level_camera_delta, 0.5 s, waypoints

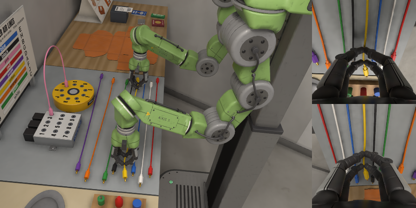R -18 796 1077, -1 100 -1, -100 -1 7, 0, tips 18 -4 148, 18 7 148, -18 7 148, -18 -8 148. L -42 796 634, -1 100 2, 100 1 -4, 0, tips 18 4 147, 18 -6 148, -18 -7 148, -18 8 147. Base. Camera 839, 6 64 76, 100 -9 0

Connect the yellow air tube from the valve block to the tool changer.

R464443492478543528500t500521488i500469480m500468480r500531481 L460438520536480519500t500479488i500531481m500531481r500469481 B500500500
